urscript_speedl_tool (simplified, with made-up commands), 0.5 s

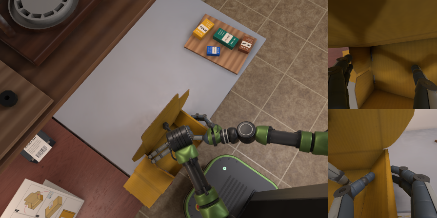R 121 1192 330, -75 39 54, 58 1 81, 32, tips 0 -25 144, 12 24 145, -12 24 145. L 8 1192 216, -43 89 -17, 69 44 57, 126, tips 0 75 146, 12 -74 146, -12 -74 147. Base. Camera 1994, 0 95 31, 100 0 0

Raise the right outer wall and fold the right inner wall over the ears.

right: speedl(in_tool([-0.001, 0.000, -0.001, 0.00, -0.01, 0.01]), a=5)
right: rq_move(204)
right: set_thumb([0.000, -0.008, 0.005])
right: set_index([0.000, 0.003, 0.003])
right: set_middle([0.000, 0.005, 0.003])
left: speedl(in_tool([0.000, 0.000, 0.000, 0.00, 0.00, 0.00]), a=5)
left: rq_move(19)
left: set_thumb([0.000, 0.000, 0.000])
left: set_index([0.000, 0.000, 0.000])
left: set_middle([0.000, 0.000, -0.002])
set_base([0.000, 0.000, 0.000])
